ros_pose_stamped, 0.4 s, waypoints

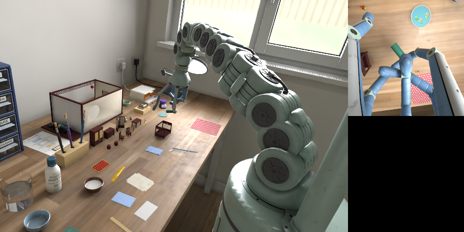R 487 -427 71, 3 -7 -100, -86 -51 1, 104, tips 0 -100 191, 11 -4 193, -21 -28 140, 23 -32 116, -10 -3 193. Camera 116 545 523, 33 -85 -42, -90 -41 13
pose: {position: {x: 0.4871, y: -0.4265, z: 0.0714}, orientation: {x: 0.868, y: -0.494, z: 0.033, w: 0.024}}
gripper: {position: 0.1043}
thumb: {thumb_x: 0.0000, thumb_y: -0.1004, thumb_z: 0.1914}
index: {index_x: 0.0110, index_y: -0.0036, index_z: 0.1932}
middle: {middle_x: -0.0206, middle_y: -0.0283, middle_z: 0.1400}
ring: {ring_x: 0.0233, ring_y: -0.0320, ring_z: 0.1157}
little: {little_x: -0.0102, little_y: -0.0033, little_z: 0.1926}

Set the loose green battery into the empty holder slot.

pose: {position: {x: 0.4823, y: -0.4216, z: 0.0281}, orientation: {x: 0.718, y: -0.695, z: 0.021, w: -0.016}}
gripper: {position: 0.1051}
thumb: {thumb_x: 0.0000, thumb_y: -0.1001, thumb_z: 0.1915}
index: {index_x: -0.0059, index_y: 0.0014, index_z: 0.1863}
middle: {middle_x: -0.0215, middle_y: -0.0289, middle_z: 0.1387}
ring: {ring_x: 0.0231, ring_y: -0.0316, ring_z: 0.1167}
little: {little_x: 0.0058, little_y: 0.0015, little_z: 0.1861}
